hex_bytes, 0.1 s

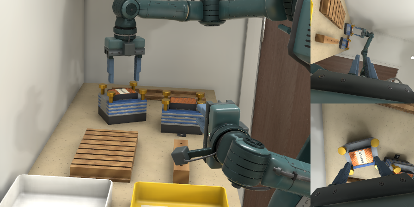R -74 426 1489, 0 100 0, 92 0 39, 70. L 108 333 930, -23 -1 97, -1 -100 -1, 17. Base. Camera 553, 2 32 95, 100 -5 0

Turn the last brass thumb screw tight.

8098037F880080080020F800800800800800800D89800800800
